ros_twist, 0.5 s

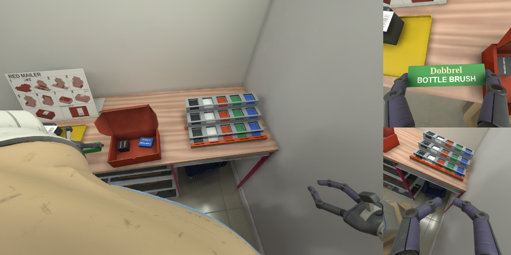R 394 -244 1128, 54 57 -62, 81 -55 20, 22, tips 0 -19 146, 0 19 147. L 106 667 993, 26 43 -86, 72 -68 -13, 126, tips 0 79 143, 0 -82 142. Base. Head 31 53. Camera 75 38 1616, 52 31 -80, 51 -86 0

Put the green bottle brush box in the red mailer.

right_twist: {linear: {x: 0.000, y: 0.000, z: 0.000}, angular: {x: 0.00, y: 0.00, z: 0.00}}
right_gripper: {position: 0.023}
right_thumb: {thumb_x: 0.000, thumb_y: 0.000, thumb_z: 0.000}
right_index: {index_x: 0.000, index_y: 0.000, index_z: 0.000}
left_twist: {linear: {x: 0.124, y: -0.181, z: 0.015}, angular: {x: 0.02, y: -0.03, z: -0.13}}
left_gripper: {position: 0.126}
left_thumb: {thumb_x: 0.000, thumb_y: 0.000, thumb_z: 0.000}
left_index: {index_x: 0.000, index_y: 0.000, index_z: 0.000}
cmd_vel: {linear: {x: 0.000, y: 0.000}, angular: {z: 0.000}}
head: {pan: 0.00, tilt: 0.00}
